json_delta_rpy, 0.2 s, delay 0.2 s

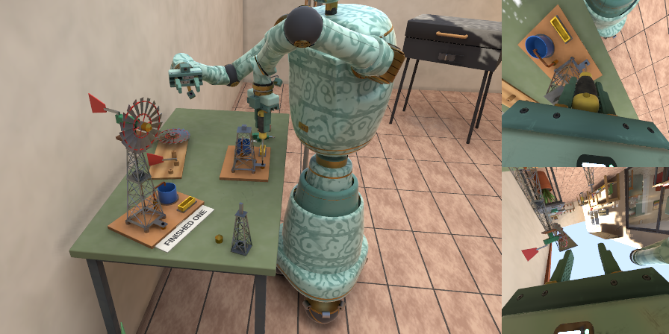R 538 -114 307, 25 97 -7, -97 25 0, 46. L 329 4 176, -1 0 -100, -17 99 1, 33. Base. Camera 939 1035 729, -41 -75 -51, -88 48 0

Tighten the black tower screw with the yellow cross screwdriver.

{"left": {"position": {"x": -0.6, "y": 0.1, "z": 0.4}, "grip": 0.21}}
